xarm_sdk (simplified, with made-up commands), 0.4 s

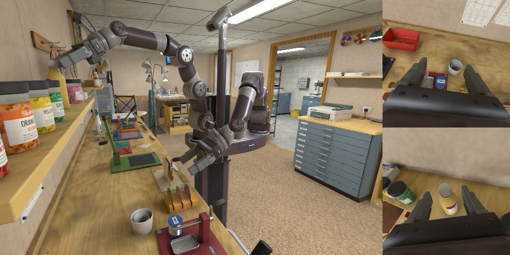R 223 -729 615, 40 -78 -49, -89 -46 1, 65. L 356 -380 279, -2 -88 -48, -100 2 0, 82. Camera 924 -599 572, -89 37 -25, 38 92 -1
right.set_servo_cartesian([222.9, -729.5, 615.5, 179.0, -60.5, -61.9])
right.set_gripper_position(591)
left.set_servo_cartesian([356.1, -379.8, 279.1, -179.7, -61.3, -91.4])
left.set_gripper_position(740)

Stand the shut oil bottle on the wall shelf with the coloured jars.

right.set_servo_cartesian([190.1, -666.5, 625.2, 179.1, -60.2, -62.0])
left.set_servo_cartesian([355.7, -378.5, 279.7, -179.7, -61.3, -91.4])
